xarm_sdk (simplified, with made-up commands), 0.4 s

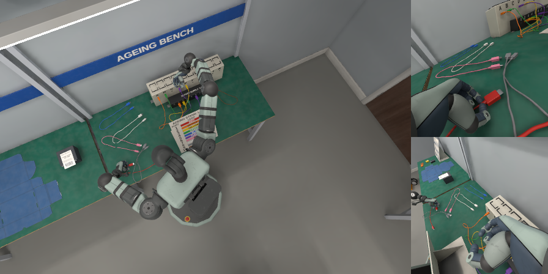R 445 -430 1154, -53 60 -60, 82 19 -54, 10, tips 14 23 91, 14 56 91, 5 37 62, -8 34 55. L 474 141 798, -24 -39 -89, -86 52 0, 0, tips 15 -30 90, 16 -43 92, 6 -37 57, -9 -33 51. Base. Camera -127 74 2523, 17 -25 -95, -79 -62 2
right.set_servo_cartesian([444.7, -430.2, 1153.9, -138.0, -36.0, 74.8])
right.set_gripper_position(110)
right.move_thumb(14.3, 23.2, 90.5)
right.move_index(14.4, 55.7, 91.4)
right.move_middle(5.5, 36.8, 62.1)
right.move_ring(-8.3, 33.7, 55.2)
left.set_servo_cartesian([474.1, 141.1, 798.1, 179.7, -27.3, -120.9])
left.set_gripper_position(0)
left.move_thumb(15.2, -30.4, 90.3)
left.move_index(16.0, -42.9, 91.6)
left.move_middle(5.7, -36.7, 56.7)
left.move_ring(-8.5, -33.3, 50.9)
base.move(0.0, 0.0, 0.0)

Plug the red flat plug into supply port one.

right.set_servo_cartesian([445.1, -430.1, 1153.7, -138.0, -36.0, 74.8])
right.set_gripper_position(109)
right.move_thumb(14.4, 23.3, 90.5)
right.move_index(14.2, 55.4, 91.3)
right.move_middle(4.7, 36.8, 62.9)
right.move_ring(-8.3, 33.7, 55.3)
left.set_servo_cartesian([478.8, 129.1, 853.3, 179.6, -27.3, -119.1])
left.set_gripper_position(1)
left.move_thumb(15.1, -35.5, 88.4)
left.move_index(17.0, -38.0, 89.2)
left.move_middle(5.8, -36.7, 53.9)
left.move_ring(-8.5, -34.3, 48.5)
base.move(0.2, 0.0, 0.0)
